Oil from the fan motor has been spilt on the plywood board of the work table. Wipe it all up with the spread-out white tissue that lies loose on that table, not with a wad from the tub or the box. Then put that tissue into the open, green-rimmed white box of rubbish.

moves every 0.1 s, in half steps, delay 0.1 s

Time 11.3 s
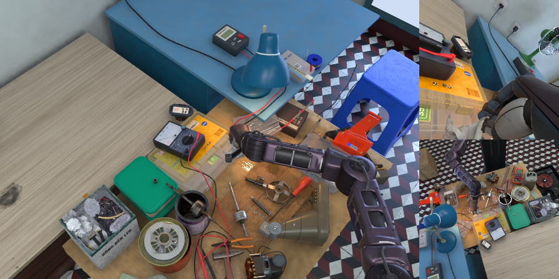C556 R531774429495598517472482594000t512538602i519545605m503545604r490541602l477543592e603727375

R494526483
R496520484
R496516487
R497514489
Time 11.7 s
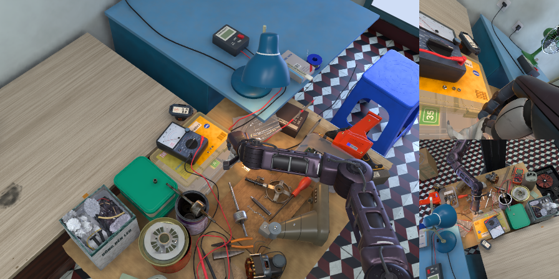C556 R530779426495598517472482594000t512538602i519545605m503545604r490541602l477543592e603730374

R496512490
R496510490
R497510492
R499508493
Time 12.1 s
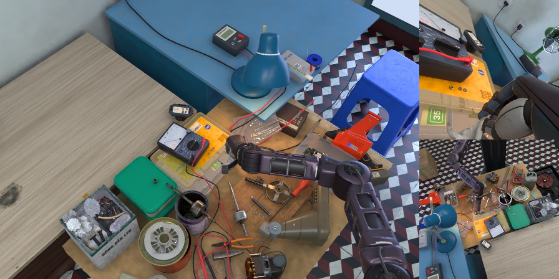C556 R529782425495598517472482594000t512538602i519545605m503545604r490541602l477543592e602731374

Rt502509497
hold
hold
Ri498491497r500499500
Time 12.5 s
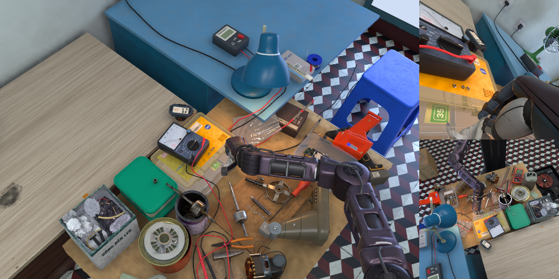C556 R529783424495598517472482594000t512538603i519546605m503545604r490541602l477543592e602732374

Rl500499500
Rt502509496
hold
hold
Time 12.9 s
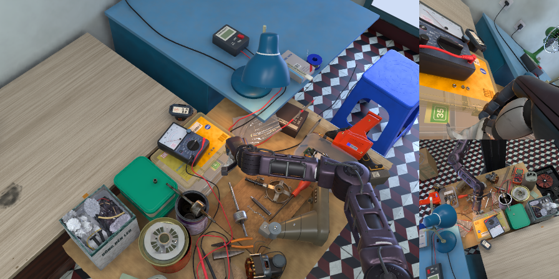C556 R529783424495598517472482594000t511538603i517546606m503545604r490540602l476542592e602732374

hold
hold
hold
hold
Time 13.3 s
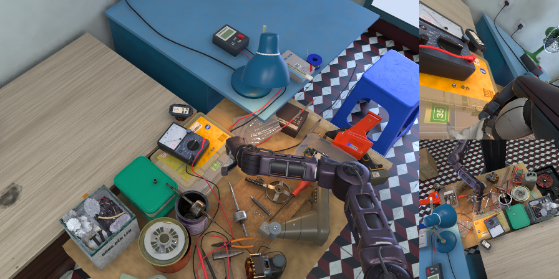C556 R529783424495598517472482594000t511538603i517545606m503545604r490540602l476542592e602732374

hold
hold
hold
hold
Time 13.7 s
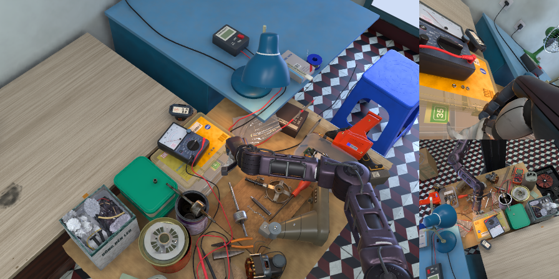C556 R529783424495598517472482594000t511538603i517545606m503545604r490540602l476542592e602732374

hold
R493498493
R487498487
R481498485
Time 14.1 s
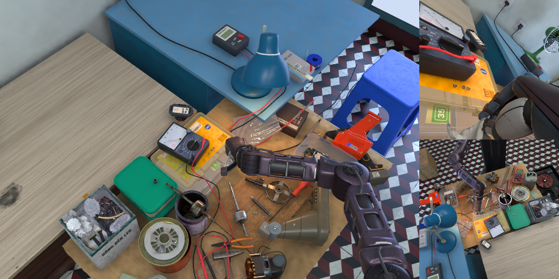C556 R528783424495598517472483594000t511538603i517545606m503545604r490540602l476542592e601732374

R480500483
R480500483
R483500483
R480500483
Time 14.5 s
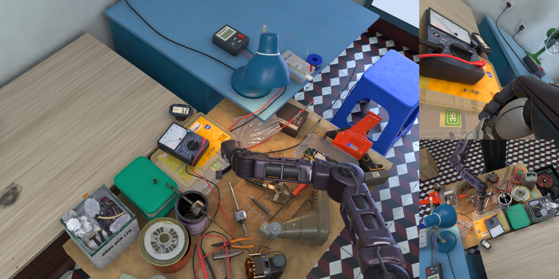C556 R524784421495598517472482594000t511538603i517545606m503545604r490540602l476542592e599733373

R480498483
R481496482
R483496483
R487496487
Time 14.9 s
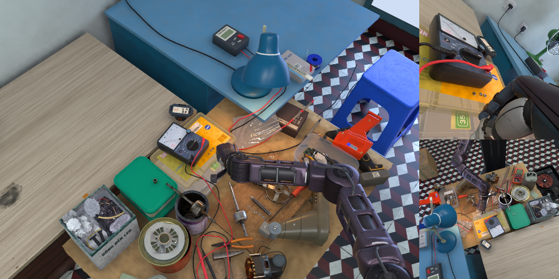C556 R521784418496598517472483594000t511538603i517545606m503545604r490540602l476542592e596734373

hold
hold
hold
hold
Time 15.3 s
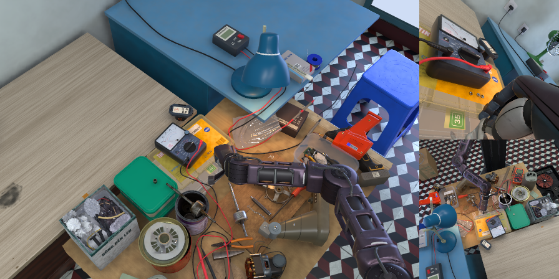C556 R520784417495598517472482594000t511538603i517545606m503545604r490540602l476542592e594734373

hold
hold
hold
hold
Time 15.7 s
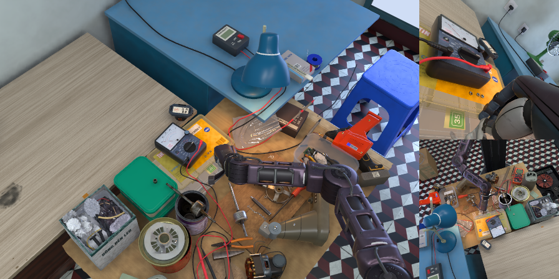C556 R520784417495598517472483594000t511538603i517545606m503545604r490540602l476542592e594734373

R500498497
hold
hold
hold
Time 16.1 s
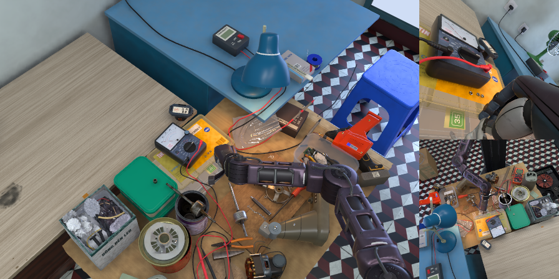C556 R520784417495598517472482594000t511538603i517545606m503545604r490540602l476542592e594734373

hold
hold
hold
hold
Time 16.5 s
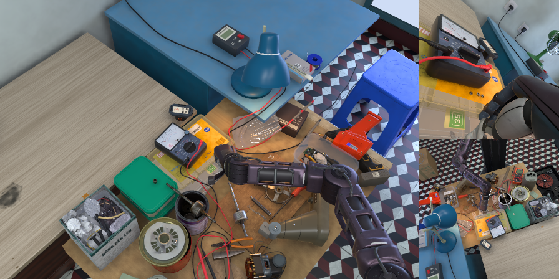C556 R520784417495598517472483594000t511538603i517545606m503545604r490540602l476542592e594734373

R517498503
R534498508
R547500512
R548502511
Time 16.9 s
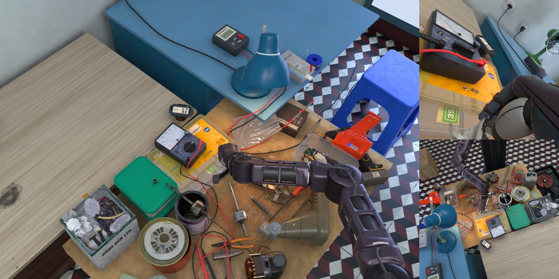C556 R524784419495598517472482594000t511538603i517545606m503545604r490540602l476542592e597734373

R548506508
R547508504e544488501
R544514495
R542520488
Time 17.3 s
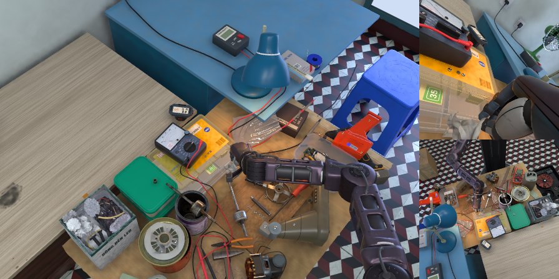C556 R534786420495598517472482594000t511538603i517545606m503545604r490540602l476542592e606733373

R539524483
R535526481
R527528481
R521526484
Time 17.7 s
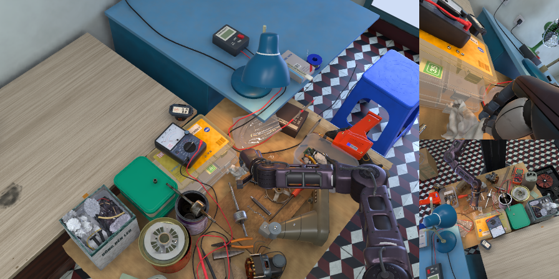C556 R541791417495598517472482594000t511538603i517545606m503545604r490540602l476542592e613733372

R515526484
R515526484
R513518487
R508508489
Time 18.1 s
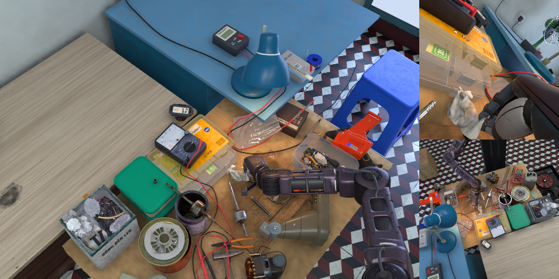C556 R544796414495598517472482594000t511538603i517545606m503545604r490540602l476542592e616734371

R507502490
R507502490
R508502491
R508502491
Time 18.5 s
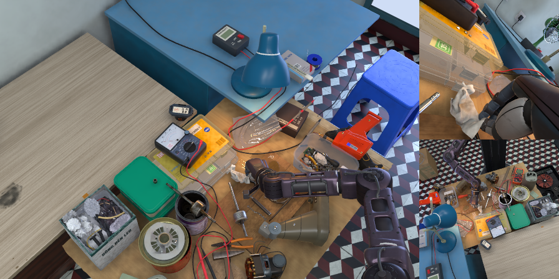C556 R546797413495598517472482594000t511538603i517546606m503545604r490540602l476542592e617735371

hold
hold
hold
hold
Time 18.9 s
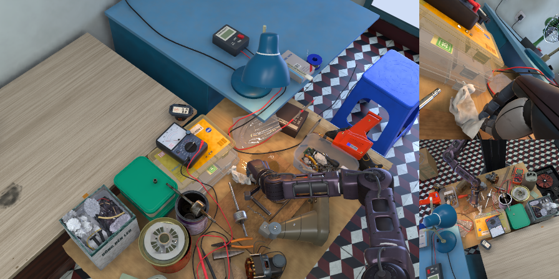C556 R547798412495598517472482594000t511538603i517546606m503545604r490540602l476542592e618734371

hold
hold
hold
hold
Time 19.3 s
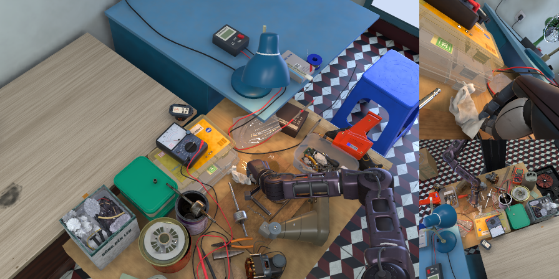C556 R547798412495598517472482594000t511538603i517546606m503545604r490540602l476542592e618734371

hold
R501498499
R506500508
R510502521
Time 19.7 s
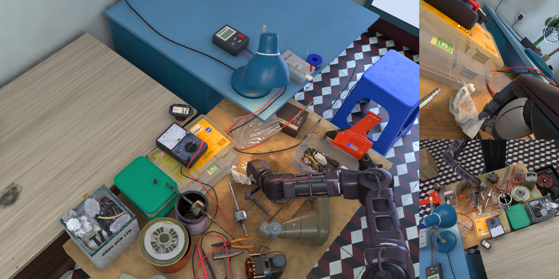C556 R547798412495598517472482594000t511538603i517546606m503545604r490540602l476542592e618734371

R514502528
R513500530
R513500530500500500500
R510500530
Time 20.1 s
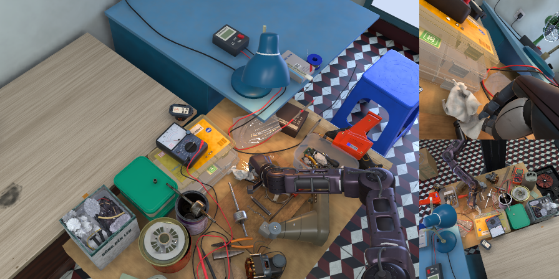C556 R549798418495598517472483594000t511538603i517545606m503545604r490540602l476542592e619734371

R510500527
R507500524
R504500521
R503500520
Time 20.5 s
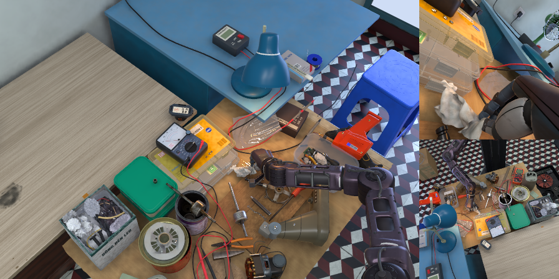C556 R551799423495599516472483594000t511538603i517545606m503545604r490540602l476542592e618734371

R503500520
R500500520
R500498520
R500498520
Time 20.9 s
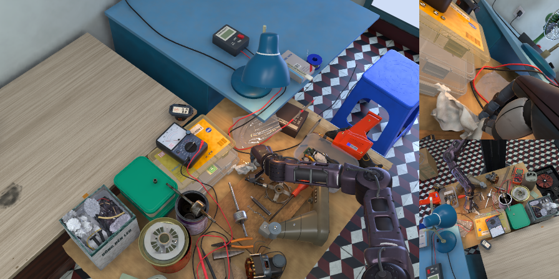C556 R551799428495599516472483594000t511538603i517545606m503545604r490540602l476542592e617734371

R502498513
hold
hold
hold
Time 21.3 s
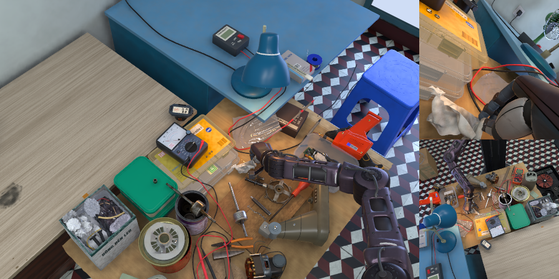C556 R551799430495599516472483594000t511538603i517545606m503546604r490540602l476542592e616734371

hold
hold
hold
hold
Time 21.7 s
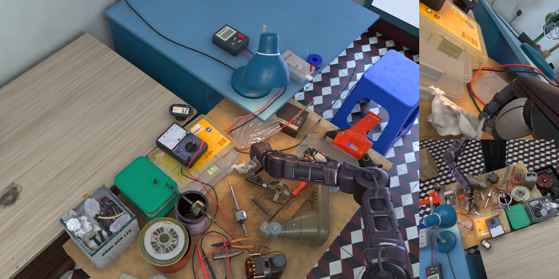C556 R551799430495599517472483594000t511538603i517545606m503546604r490540602l476542592e616734371

hold
hold
hold
hold
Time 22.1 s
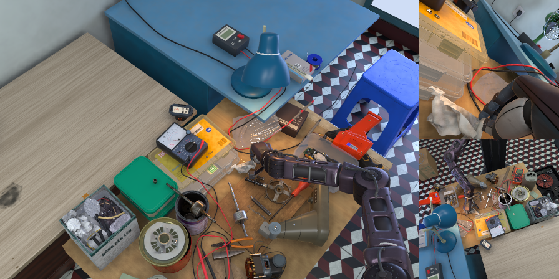C556 R551799430495599517472483594000t511538603i517545606m503546604r490540602l476542592e616734371

hold
hold
hold
hold
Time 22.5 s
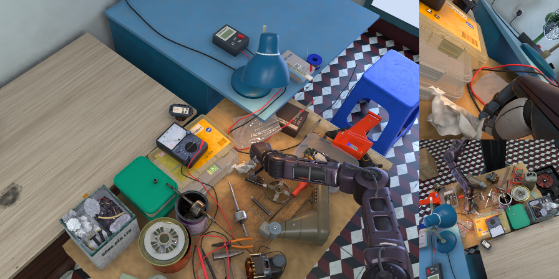C556 R551799430495599517472483594000t511538603i517545606m503546604r490540602l476542592e616734371

hold
hold
R501498504
R504498510e497490503
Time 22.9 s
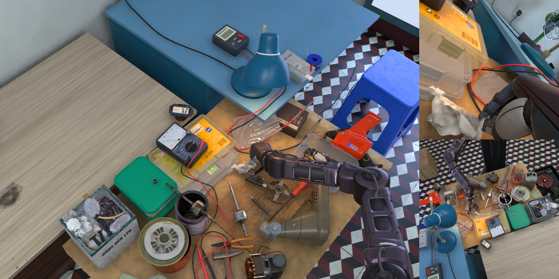C556 R551799430495599517472483594000t511538603i517545606m503546604r490540602l476542592e616734371

R506498514e493494504
R506498514
R504498513
R503498511
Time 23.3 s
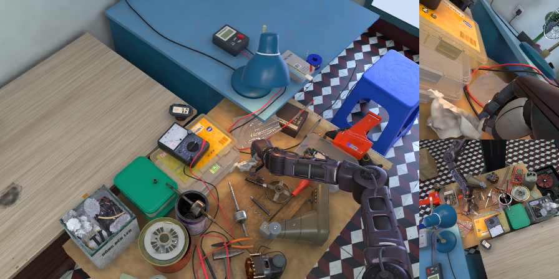C556 R552799433495599517472483594000t511538603i517545606m503546604r490540602l476542592e615734372

R503498508
hold
hold
R500498497
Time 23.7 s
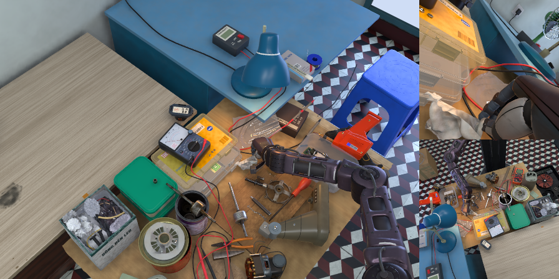C556 R552799435495599516472483594000t511538603i517545606m503546604r490540602l476542592e614734372

hold
R497490497
R490472496
R484456496
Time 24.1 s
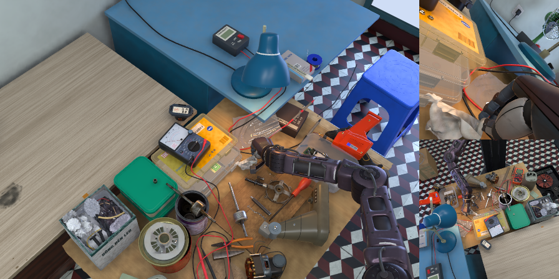C556 R552798434495599517472483594000t511538603i517545606m503546604r490540602l476542592e614733372

R479450496
R476454493
R469458489
R463466486
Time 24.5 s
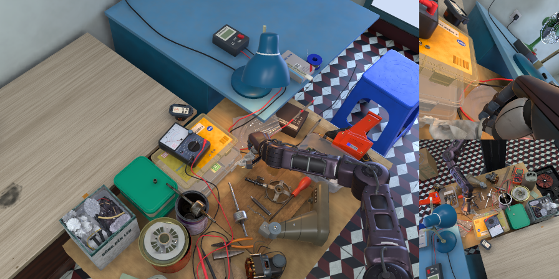C556 R547789434495598517472483594000t511538603i517545606m503545604r490540602l476542592e614731373

R459472485
R459480482
R457482481
R460486478
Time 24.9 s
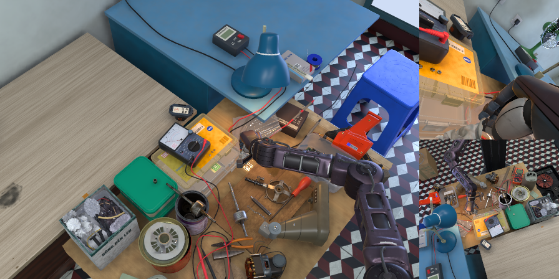C556 R539784431495599517472483594000t511538603i517545606m503545604r490540602l476542592e609730374

R464492476
R469498475e479500502
R470504473
R471506472
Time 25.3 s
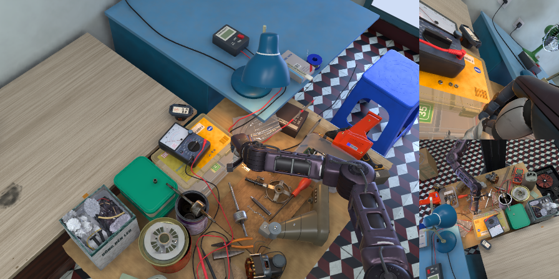C556 R532783426495598517472483594000t511538603i517545606m503546604r490540602l476542592e605731374

R473508471
R476508473
R478508476
R480506478
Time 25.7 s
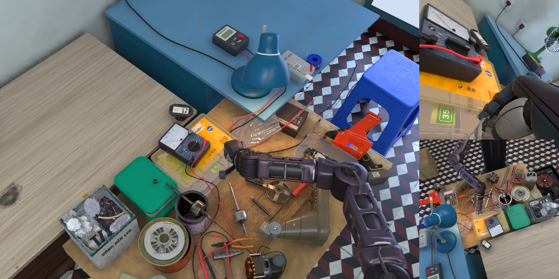C556 R527785421495598517472483594000t511538603i517545606m503546604r490540602l476542592e601732374

R484506479
R487508479
R487508479
R486508480
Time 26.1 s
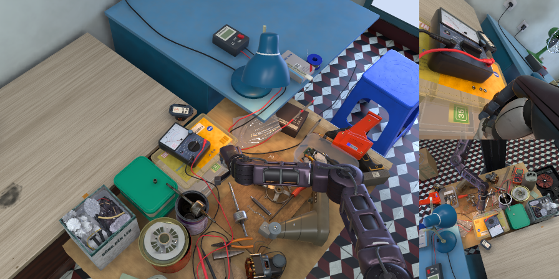C556 R524787418495598517472483594000t511538603i517545606m503546604r490540602l476542592e598734373

R486508480
R488506483
hold
hold
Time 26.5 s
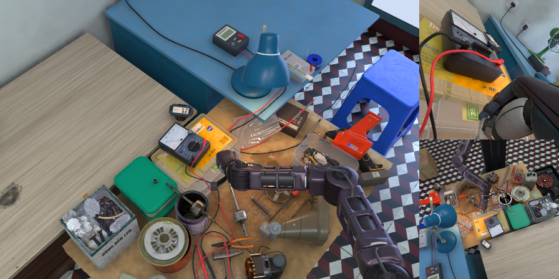C556 R521789415495599517472483594000t511538603i517545606m503546604r490540602l476542592e596736372

hold
hold
R501484499
R504470499
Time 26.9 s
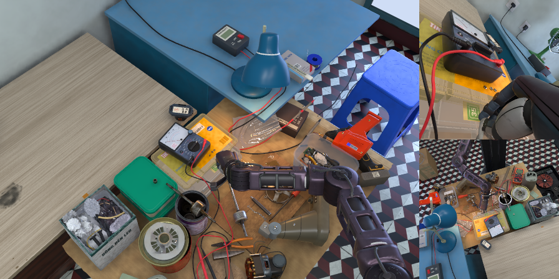C556 R521789415495599517472483594000t511538603i517545606m503546604r490540602l476542592e596736372

R506464500
R506464500e510478507
R507464501
R506462500
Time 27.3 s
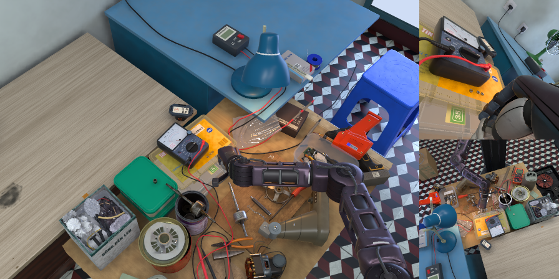C556 R522782415495598517472483594000t511538603i517545606m503546604r490540602l476542592e598733373

R506462500
R504464501
R503476500
hold
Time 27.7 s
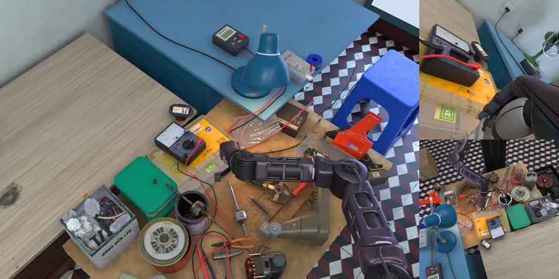C556 R524776416495599517472483594000t511538603i517545606m503546604r490540602l476542592e599730374

hold
hold
hold
hold
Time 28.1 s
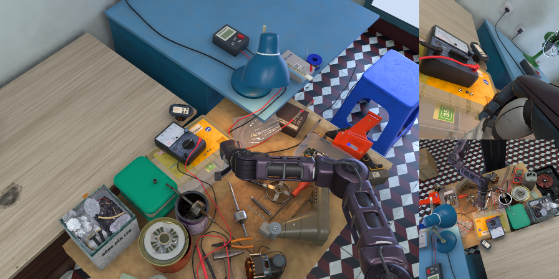C556 R524776416495599517472483594000t511538603i517545606m503546604r490540602l476542592e600729374

hold
hold
hold
hold
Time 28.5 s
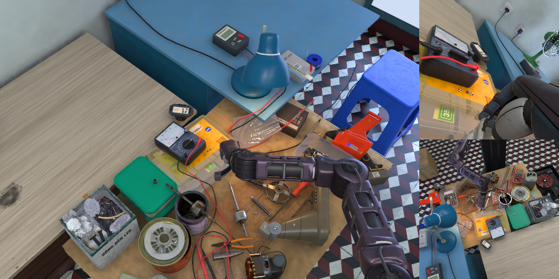C556 R524776416495599517472483594000t511538603i517545606m503546604r490540602l476542592e600729374

hold
hold
hold
hold
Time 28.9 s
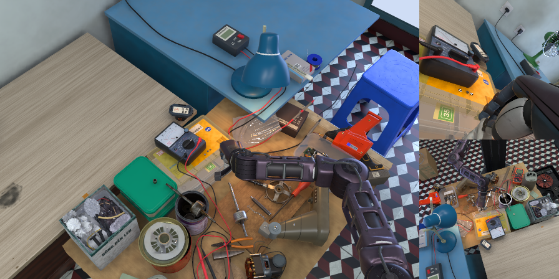C556 R524776416495599517472483594000t511538603i517545606m503546604r490540602l476542592e600729374

hold
hold
hold
R504504496
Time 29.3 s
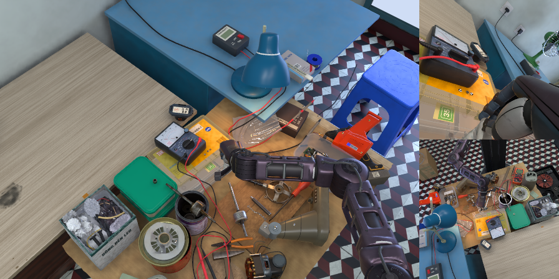C556 R524776416495599517472483594000t511537603i517545606m503546604r490540602l476542592e600729374

R510512493
R511516491
R511518491
R513518493
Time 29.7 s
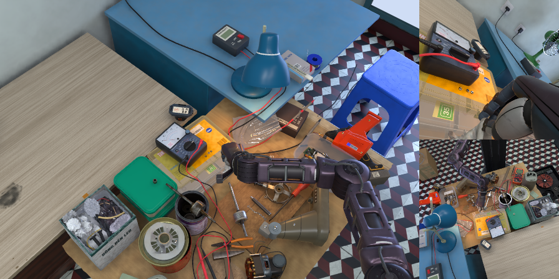C556 R525778415495599517472483594000t511537603i517545606m503546604r490540602l476542592e601730374

R514516491
R521516487
R528516483
R537512480
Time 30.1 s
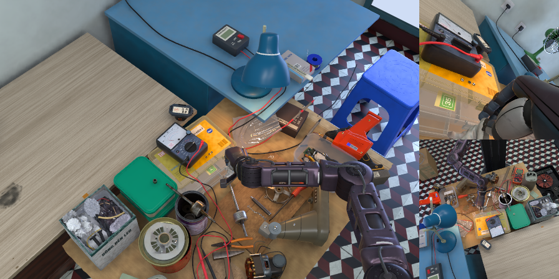C556 R528782413495598517472483594000t511538603i517545606m503546604r490540602l476542592e604732374

R542514477
R544516478
R544520481
R542524485
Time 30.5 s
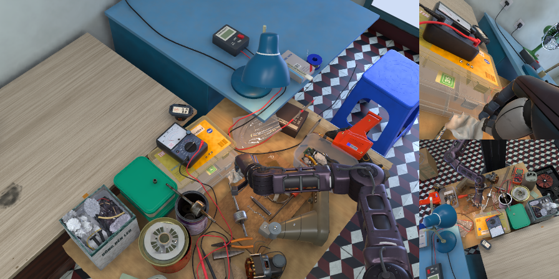C556 R537785409495598517472482594000t511538603i517545606m503546604r490540602l476542592e611732373

R541528490
R541530492
R540528494e530492495
R534522500
